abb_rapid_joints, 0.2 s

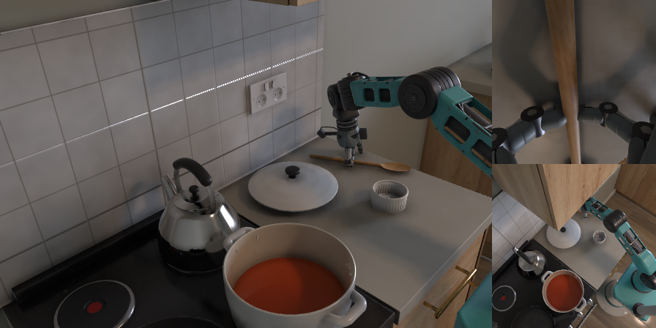R joints 10 61 55 20 69 34, 619 -162 0, -12 -10 -99, 46 -89 3, 5, tips 0 -12 107, 19 81 113, 0 7 108, -19 73 118. Camera -37 840 693, 65 -57 -50, -68 -73 -5
MoveAbsJ [10.1,61.0,54.7,19.9,69.1,34.2], vmax, fine, tool0;
g_MoveTo 4.6;
Set_thumb [0.0,-12.5,106.6];
Set_index [19.3,81.3,112.8];
Set_middle [0.0,7.0,108.4];
Set_ring [-19.3,72.7,118.2];

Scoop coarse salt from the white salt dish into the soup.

MoveAbsJ [10.4,61.2,54.0,19.7,70.2,34.2], vmax, fine, tool0;
g_MoveTo 0.0;
Set_thumb [0.0,2.2,96.7];
Set_index [19.3,75.4,117.7];
Set_middle [0.0,-18.1,87.4];
Set_ring [-19.3,66.9,121.2];
